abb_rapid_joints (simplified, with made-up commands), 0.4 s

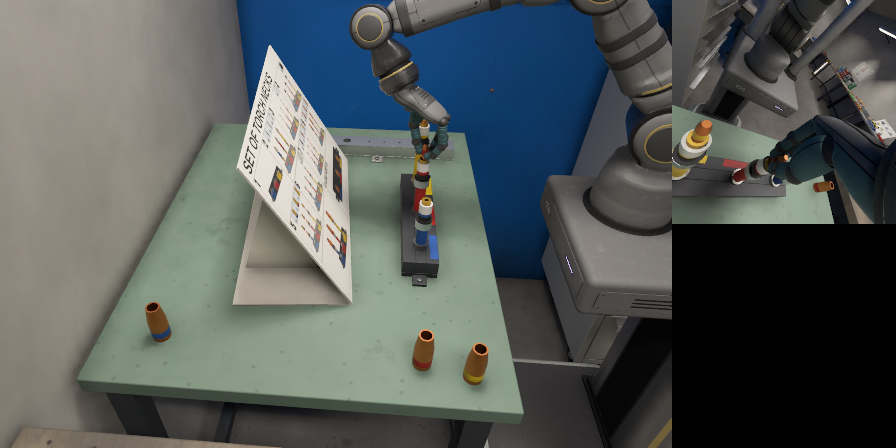R joints 15 31 14 81 10 102 -152, 423 0 171, 0 0 -100, -87 50 0, 4, tips 13 29 104, 20 44 106, 6 47 105. Torso joints 569. Base. Camera 506 747 627, 7 -76 -64, -100 -9 0
MoveAbsJ [15.4,31.1,14.1,80.6,9.9,102.0,-151.8], v10, fine, tool0;
g_MoveTo 4.0;
Set_thumb [12.7,29.1,104.5];
Set_index [20.1,44.4,106.0];
Set_middle [5.6,46.9,105.3];
Set_torso [569.3];
Set_base [0.0,0.0,0.0];

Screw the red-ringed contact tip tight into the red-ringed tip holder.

MoveAbsJ [17.6,28.2,12.2,84.8,16.9,96.8,-142.6], v50, fine, tool0;
g_MoveTo 0.0;
Set_thumb [13.9,37.0,102.1];
Set_index [19.1,40.9,103.4];
Set_middle [5.4,43.5,103.6];
